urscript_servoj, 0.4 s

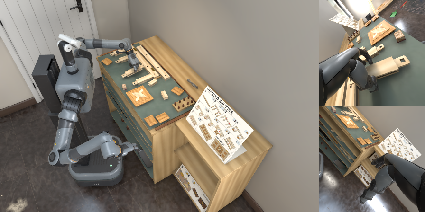R joints -21 56 46 125 97 -94 -34, 373 -449 1005, 1 -1 -100, 70 72 0, 96, tips 17 -13 122, 29 106 123, 6 107 125, -18 107 121. L joints -35 67 30 126 98 -67 -44, 381 401 892, 0 1 -100, -60 80 0, 23, tips 17 -19 108, 26 -72 110, 6 -45 63, -14 -43 57. Torso joints 627. Base. Camera 534 -1190 2294, 2 65 -76, 100 -4 0
servoj([-0.3666, 0.9729, 0.8099, 2.1774, 1.6923, -1.6477, -0.5897]) # right
rq_move(0) # right
set_thumb([0.017, -0.013, 0.122]) # right
set_index([0.029, 0.106, 0.123]) # right
set_middle([0.006, 0.107, 0.125]) # right
set_ring([-0.018, 0.107, 0.121]) # right
servoj([-0.6168, 1.1686, 0.5172, 2.2001, 1.7098, -1.1698, -0.7671]) # left
rq_move(194) # left
set_thumb([0.017, -0.019, 0.108]) # left
set_index([0.026, -0.072, 0.110]) # left
set_middle([0.006, -0.045, 0.063]) # left
set_ring([-0.014, -0.043, 0.057]) # left
set_torso([0.627])
set_base([0.000, 0.000, 0.0000])

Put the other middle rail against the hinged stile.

set_index([0.029, 0.106, 0.124]) # right
servoj([-0.5476, 1.2047, 0.4375, 2.1000, 1.7830, -1.2139, -0.7504]) # left
rq_move(234) # left
set_thumb([0.018, -0.027, 0.106]) # left
set_index([0.025, -0.064, 0.106]) # left
set_ring([-0.013, -0.043, 0.057]) # left
set_base([0.000, 0.000, 0.0003])
